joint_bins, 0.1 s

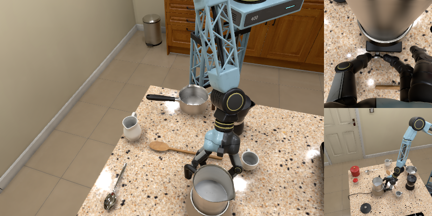R joints 65 60 25 108 41 -18 36, 598 -511 56, 39 -29 -87, -70 -71 -8, 30, tips 0 -29 176, 30 94 176, 0 24 177, -30 94 176. Torso joints 752. Camera 865 -803 786, -64 26 -72, 44 90 -6

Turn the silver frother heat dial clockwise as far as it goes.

129 126 128 130 128 128 128 54 128 127 128 128 128 128 128 130 128 128 128 128 128
